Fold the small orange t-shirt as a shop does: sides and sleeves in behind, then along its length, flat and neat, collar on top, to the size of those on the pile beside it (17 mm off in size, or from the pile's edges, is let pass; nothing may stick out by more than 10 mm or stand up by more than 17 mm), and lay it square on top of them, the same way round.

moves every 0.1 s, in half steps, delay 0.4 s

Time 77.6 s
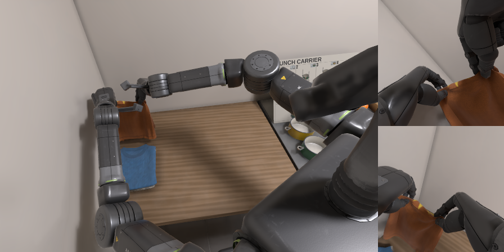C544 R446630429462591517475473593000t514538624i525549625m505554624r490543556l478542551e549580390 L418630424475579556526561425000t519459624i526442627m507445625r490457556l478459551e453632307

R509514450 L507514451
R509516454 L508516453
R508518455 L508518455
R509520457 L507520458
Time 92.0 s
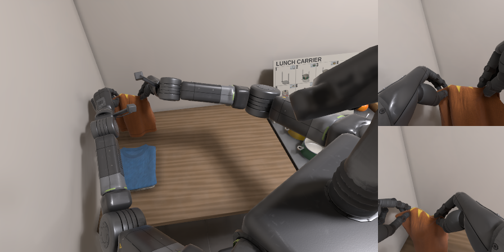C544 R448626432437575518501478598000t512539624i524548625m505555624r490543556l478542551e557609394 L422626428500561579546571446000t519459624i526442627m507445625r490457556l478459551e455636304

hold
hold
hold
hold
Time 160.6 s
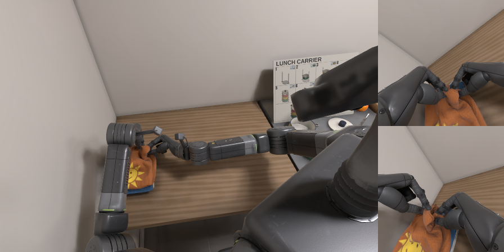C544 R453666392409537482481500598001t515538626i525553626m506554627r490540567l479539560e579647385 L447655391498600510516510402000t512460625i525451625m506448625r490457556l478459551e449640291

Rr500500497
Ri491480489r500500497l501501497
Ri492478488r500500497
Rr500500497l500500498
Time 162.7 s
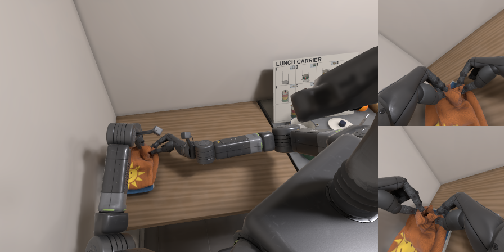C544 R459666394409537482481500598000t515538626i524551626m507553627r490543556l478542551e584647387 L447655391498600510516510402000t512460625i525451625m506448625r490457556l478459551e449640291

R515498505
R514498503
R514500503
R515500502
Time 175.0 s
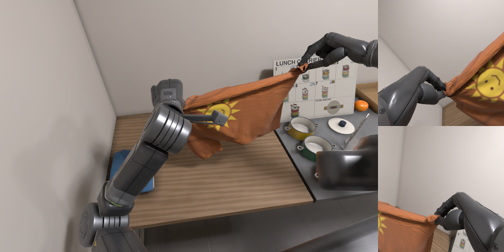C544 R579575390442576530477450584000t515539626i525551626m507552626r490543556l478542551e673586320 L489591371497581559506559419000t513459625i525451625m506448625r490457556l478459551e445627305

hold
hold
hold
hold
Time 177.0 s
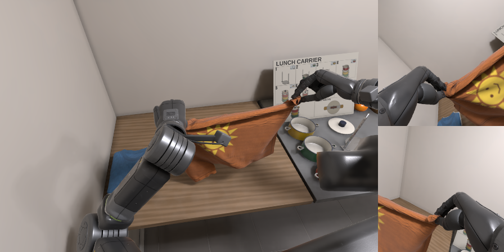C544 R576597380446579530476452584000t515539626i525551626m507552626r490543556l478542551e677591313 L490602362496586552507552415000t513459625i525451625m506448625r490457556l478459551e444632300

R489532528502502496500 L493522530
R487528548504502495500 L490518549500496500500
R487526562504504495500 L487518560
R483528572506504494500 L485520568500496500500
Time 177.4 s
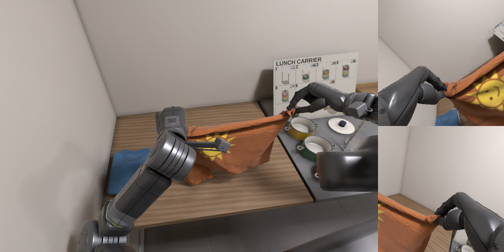C544 R575606379449581530475453585000t515539625i525551626m507552626r490543556l478542551e677592312 L490607362496586550507550414000t513459625i525451625m506448625r490457556l478459551e444635297

R484530576507504496500e473498552 L483522572
R484534573507502496500e472504546 L485528571500496500500
R486536572505502497500e470504547 L488532568
R484542573504504495500e468514548 L487540567500496500500e512508504
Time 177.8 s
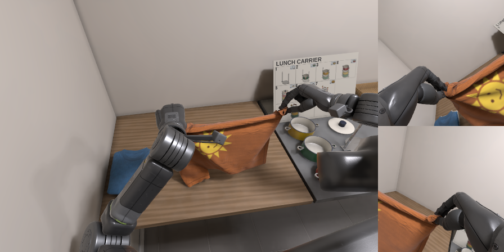C544 R573611389452582532475452584000t515539625i525551626m507552626r490543556l478542551e674592319 L488611371495587550509550414000t513459625i525451625m506448625r490457556l478459551e445637297

R485546578505504497500e464518548 L488548568
R483546579505504497500e461520548 L487550569502496499500
R483554579505504497500e460524546 L488558568
R484556576504504495500e457526545 L487560567500498500500
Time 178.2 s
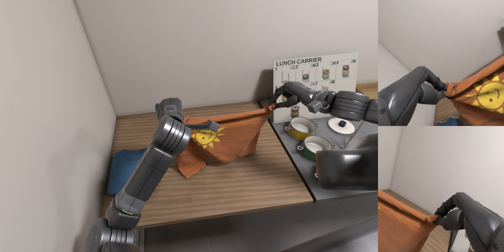C544 R570619403455582536475450583000t515539625i525551626m507552626r490543556l478542551e669593328 L485617385494587549511549414000t513459625i525451625m506448625r490457556l478459551e447638298

R484556573504504495500e455526545 L488560564500498500500
R485558571504502495500 L487562562500498500500
R484560566505502497500 L489566558499500498500
R485564563505504497500 L488570557497500499500
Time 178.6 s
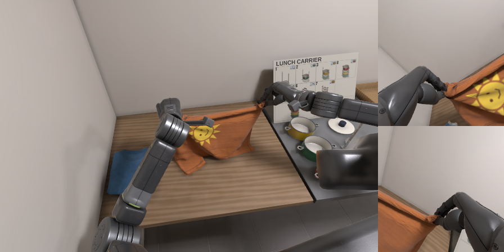C544 R567629419457582539475448582000t515539625i525551626m507552626r490543556l478542551e661596337 L483627399493587548513549414000t513459625i525451625m506448625r490457556l478459551e450640299

R486568561505504497500 L489572554497500499500
R485570556504504495500 L489574551497500499500
R487568551504504495500 L491572546497500499500
R490562544 L491568539497500499500
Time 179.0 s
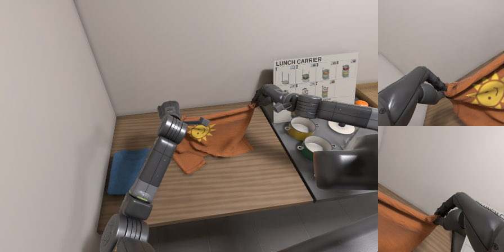C544 R564641433460582541475447581000t515539625i525551626m507552626r490543556l478542551e652602345 L481640411493588547513547413000t513459625i525451625m506448625r490457556l478459551e454642302

R493558537502504496500 L492562533497500499500
R493552530 L494554528497500499500e521490515
R493548523502502496500 L498550523497500499500
R495542519502502496500 L496544517
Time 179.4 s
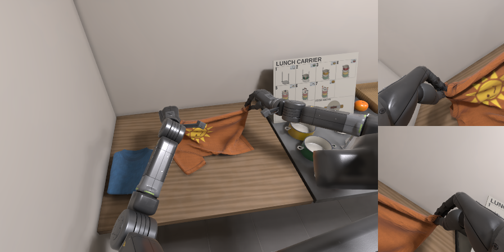C544 R562653443463582544476446581000t515539625i525551626m507552626r490543556l478542551e643611350 L479653420493589545513545412000t513459625i525451625m506448625r490457556l478459551e460642305

R496540517 L497542514497500499500
R497534514501502497500 L496536512
R497530511 L497532511497500499500
R497524507502502499500 L499528506
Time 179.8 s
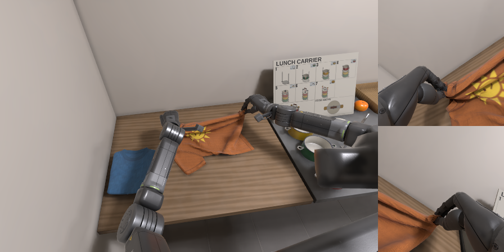C544 R561665450466582545476446580000t515539625i525551626m507552626r490543556l478542551e634618352 L478666427494590542514543411000t513459625i525451625m506448625r490457556l478459551e464641308

R498520504503502498500 L498520504498500501500
R498512501 L498512501
hold
hold
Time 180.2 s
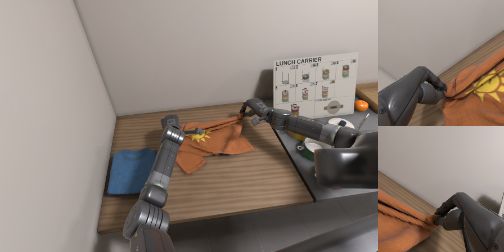C544 R560672453467583546476446581000t515539625i525551626m507552626r490543556l478542551e629624352 L478674429494591541514541410000t513459625i525451625m506448625r490457556l478459551e467641310

hold
hold
hold
R498496497
L495496496
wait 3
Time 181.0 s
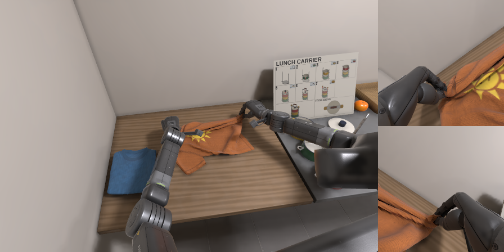C544 R560675454468582547476445580000t515539625i525551626m507552626r490543556l478542551e626627352 L478676430494591540513541410000t513459625i525451625m506448625r490457556l478459551e469640311

hold
Rt506547472m497479486 Lt509456473
Rt505536481i495485492m498486490r500499502l500499501 Lt507466482i495513493m499514491r500501502l500500501
R502496499t501511494i499505500m499502497r500496504l501497503 L496498498t504492495i499496499m500498497r500502506l501501503
Rt500489499i500515500m499515499r500498508l501498507 Lt502513500i500484501m500485500r500502505l501502507
R503496498498500501500t500484499i500518500m499517500r500499505l500499505 L495496496t502518500i500482501m499484500r500502507l500501504
R503496498t499480500i499516498m500516500r500500503l500500503 L495494496t501521501i499482499m500485501r500501505
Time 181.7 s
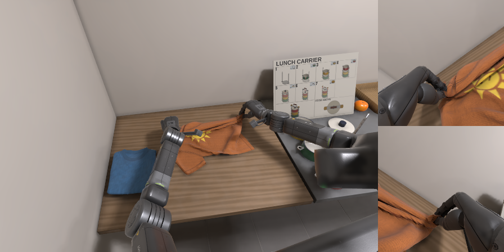C544 R560675454468582547476445580000t515539625i525551626m507552626r490543556l478542551e626627352 L477676430494591540514541410000t513459625i525451625m506448625r490457556l478459551e469640310

R503494498t500490500i499507499m500506500r500500502l500500502 L495494496499498498500t500510500i499492499m500494500r500500504l500500502
R502496496499500498500t500497501i500501500r500500502 Lt500502500i500498499m500499500r500500502
R505494497t500501501i500498501m500498501r500500502 L496494498
R505492497499500498500r500500502l500500501 L495494496l500500502
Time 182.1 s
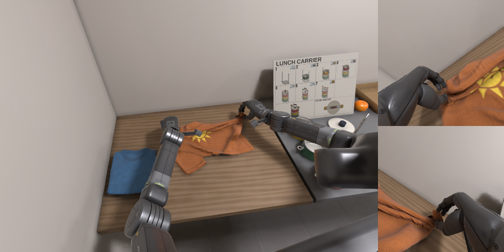C544 R560675454468583546476446580022t515529624i524567626m506567625r490541563l478540557e627627352 L477676430494591540513541410022t515471624i524435626m506433625r490460563l478460556e468640310

R505492497497500499500 L495492496498500501500i500501500
R504490495 L496490493497500499500
R505482492496502498500l501500501e511466510 L496482490497502499500
R507468489493502497500 L495472484494504499500
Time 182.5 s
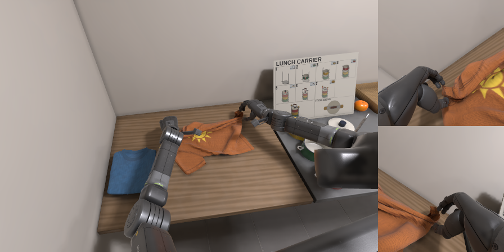C544 R562674454468583546476446581032t515523625i524570626m506570625r490540565l478539559e627625352 L476675429494592540515540410031t515476624i524430625m506430625r490460566l478460558e468640310

R509454480490504495500 L497458476493506500500
R511450472487506494500 L501452467490508499500
R510458463486506492500 L503458458489510497500
R508470460485508491500 L505470455487512498500
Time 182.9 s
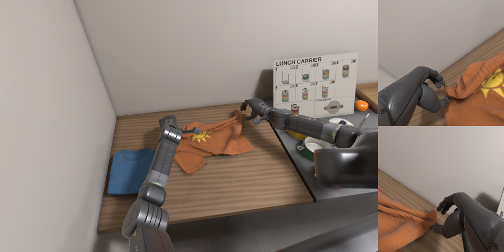C544 R562673454469584544476448582031t515524625i523569626m506569626r490540566l478539559e629622353 L476674429494592538514539409030t515476624i524431625m506430625r490460566l478460560e467640310

R499484453481508488500 L511484449486512500500e466494483
R492492449478510488500 L519494443483514499500
R487498440475512487500 L529500437481514500500
R484502432473512486500 L535502431481516500500
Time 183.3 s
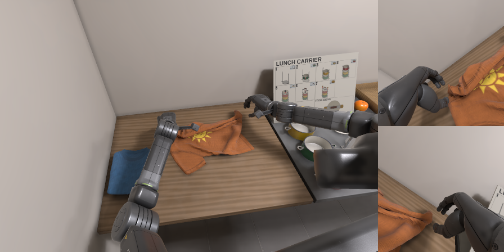C544 R565664448474589538477456587031t515524625i523569626m506569626r490540566l479539560e635609355 L476666422497595532509533406030t515476624i524431625m506430625r490460566l478460560e461639308

R481502432473512486500 L540500431481516500500
R479502435475512487500e481474512 L539498434481516500500
R479504443478512488500 L536500440481514500500
R481506451480510491500 L530504446484512501500
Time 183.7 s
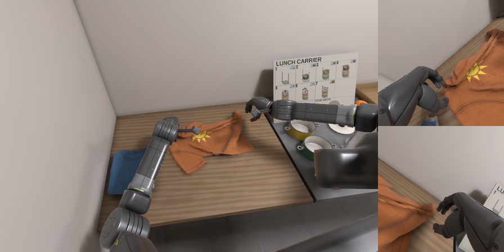C544 R564664438484595527481471594031t515524625i523569626m506569626r490540566l479539560e636601355 L480665411499598522501522402030t515476624i524431625m506430625r490460566l478460560e455639304

R486508459484508493500 L523504457488510500500
R490510464487506494500 L517508463491510501500
R490514469490506495500 L514514470493508500500
R490520473492504495500 L514520473494506501500
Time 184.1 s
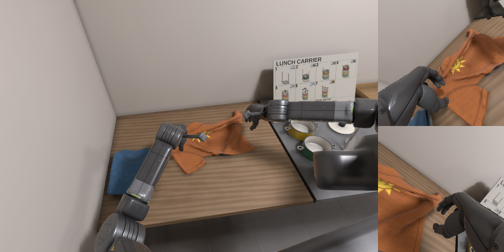C544 R561665426494599512487487598031t515524625i523569626m506569626r490540566l479539560e634597357 L488665399501599510491510401030t515476624i524431625m506430625r490460566l478460560e452640301

R491524477493504497500 L511524477494506501500
R493524481496504498500 L509524480496506500500
R495522484496504498500 L506524482496504500500
R496520486496502498500 L507522484
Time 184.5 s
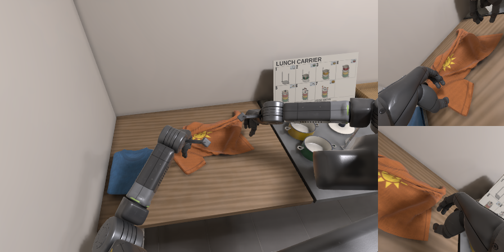C544 R559668419497600504491496599031t515524625i523569626m506569626r490540566l479539560e631596358 L491668392501600504485505401030t515476624i524431625m506430625r490460566l478460560e451642299

R497518488 L504520488498502501500
R496516490497502499500 L504516491
R497510492 L501510494498502501500
R498502497
